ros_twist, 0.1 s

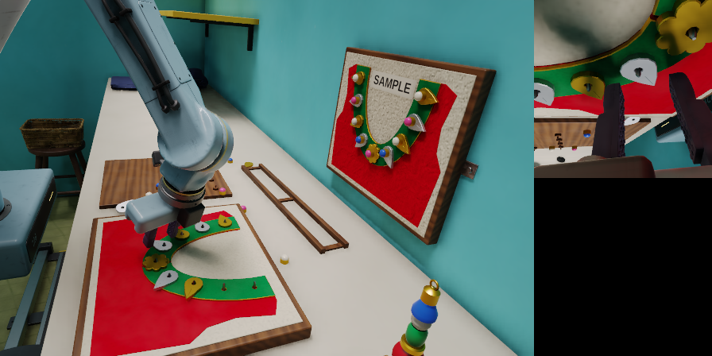R 418 -191 54, -18 31 -93, -88 -47 1, 33. Base. Camera 371 -696 385, 36 84 -41, 93 -36 8

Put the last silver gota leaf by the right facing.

twist: {linear: {x: -0.043, y: 0.106, z: 0.040}, angular: {x: -0.24, y: 0.26, z: -0.86}}
gripper: {position: 0.034}
cmd_vel: {linear: {x: 0.000, y: 0.000}, angular: {z: 0.00}}
